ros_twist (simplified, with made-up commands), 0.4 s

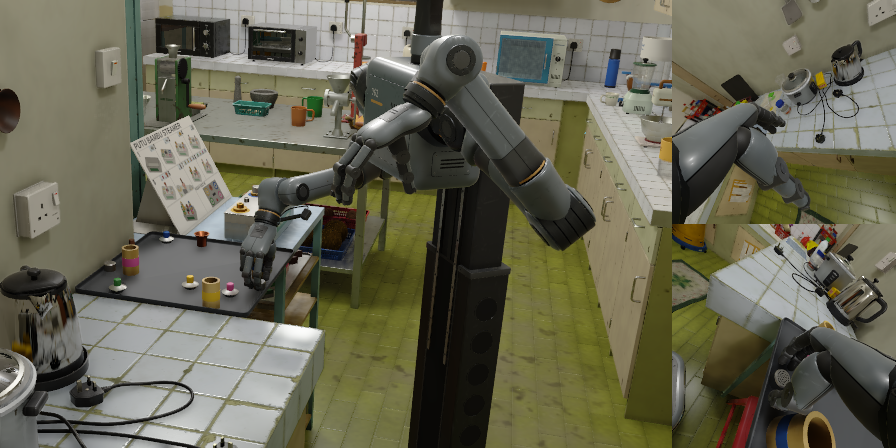R 351 -183 27, 0 1 -100, 70 71 1, 42, tips 16 18 123, 26 76 125, 6 76 124, -13 40 66. L 381 472 458, 0 0 -100, -100 0 0, 96, tips 17 13 122, 29 -106 123, 6 -107 125, -18 -107 121. Base. Camera 879 1476 791, -38 -87 -33, -92 38 5

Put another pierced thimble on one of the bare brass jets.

right_twist: {linear: {x: 0.000, y: -0.001, z: -0.004}, angular: {x: 0.00, y: 0.00, z: 0.00}}
right_gripper: {position: 0.034}
right_thumb: {thumb_x: 0.000, thumb_y: 0.009, thumb_z: 0.000}
right_index: {index_x: 0.000, index_y: -0.013, index_z: 0.000}
right_middle: {middle_x: 0.000, middle_y: -0.010, middle_z: 0.000}
right_ring: {ring_x: 0.000, ring_y: 0.000, ring_z: 0.000}
left_twist: {linear: {x: 0.000, y: 0.000, z: 0.000}, angular: {x: 0.00, y: 0.00, z: 0.00}}
left_gripper: {position: 0.096}
left_thumb: {thumb_x: 0.000, thumb_y: 0.000, thumb_z: 0.000}
left_index: {index_x: 0.000, index_y: 0.000, index_z: 0.000}
left_middle: {middle_x: 0.000, middle_y: 0.000, middle_z: 0.000}
left_ring: {ring_x: 0.000, ring_y: 0.000, ring_z: 0.000}
cmd_vel: {linear: {x: 0.000, y: 0.000}, angular: {z: 0.000}}
